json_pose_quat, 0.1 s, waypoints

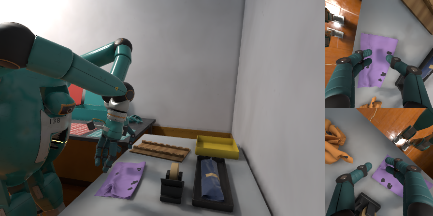R 425 -198 125, -20 -17 -97, -65 76 0, 30, tips 0 -24 146, 12 22 147, -12 23 146. L 407 48 94, 25 5 -97, 94 23 26, 31, tips 0 25 146, 12 -23 147, -12 -24 147. Base. Camera 694 -788 420, -15 98 -17, 99 16 5
{"right": {"position": [0.425, -0.198, 0.125], "rotation": [0.123, 0.344, -0.930, 0.044], "gripper": 0.030, "thumb": [0.000, -0.024, 0.146], "index": [0.012, 0.022, 0.147], "middle": [-0.012, 0.023, 0.146]}, "left": {"position": [0.407, 0.048, 0.094], "rotation": [0.083, 0.611, 0.781, 0.099], "gripper": 0.031, "thumb": [0.000, 0.025, 0.146], "index": [0.012, -0.023, 0.147], "middle": [-0.012, -0.024, 0.147]}, "base": [0.000, 0.000, 0.000]}

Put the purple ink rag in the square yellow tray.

{"right": {"position": [0.425, -0.201, 0.126], "rotation": [0.117, 0.340, -0.932, 0.040], "gripper": 0.031, "thumb": [0.000, -0.025, 0.145], "index": [0.012, 0.022, 0.146], "middle": [-0.012, 0.024, 0.146]}, "left": {"position": [0.407, 0.048, 0.095], "rotation": [0.079, 0.610, 0.783, 0.097], "gripper": 0.032, "index": [0.012, -0.024, 0.147]}, "base": [0.001, 0.000, 0.000]}
